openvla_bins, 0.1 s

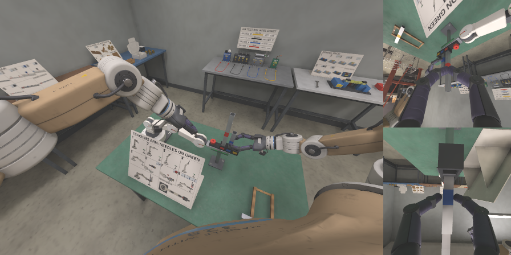R 209 72 647, -81 3 58, -42 65 -63, 22, tips 0 -19 146, 0 20 147. L 10 8 502, 56 40 73, -40 -64 66, 0, tips 0 8 146, 0 -1 145. Base. Camera 762, 0 -70 -72

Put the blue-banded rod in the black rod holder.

135 128 123 128 128 128 77 128 128 128 128 127 128 128 128 128 128 128 128 0 128 128 128 128 128 128 128 128 128
